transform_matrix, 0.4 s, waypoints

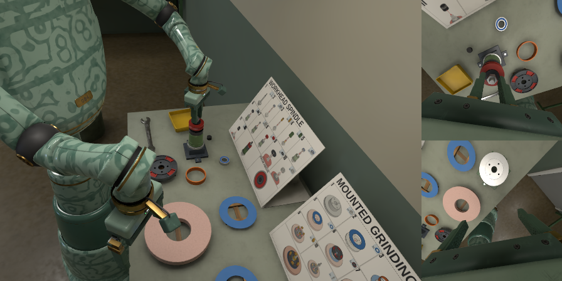R 469 -238 279, 0 0 -100, 0 -100 0, 110. L 344 297 176, -1 1 -100, -3 -100 -1, 28. Base. Camera 684 -469 811, -25 70 -67, 92 39 6
right matrix: 1.000 0.000 0.000 0.469 0.000 -1.000 0.000 -0.238 0.000 0.000 -1.000 0.279; gripper: 0.110
left matrix: 1.000 -0.027 -0.010 0.344 -0.027 -1.000 0.007 0.297 -0.010 -0.006 -1.000 0.176; gripper: 0.028
base: 0.000 0.000 0.000

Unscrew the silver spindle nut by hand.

right matrix: 1.000 0.000 0.000 0.469 0.000 -1.000 0.000 -0.239 0.000 0.000 -1.000 0.278
left matrix: 0.909 -0.416 -0.007 0.343 -0.416 -0.909 0.010 0.297 -0.011 -0.006 -1.000 0.175; gripper: 0.000
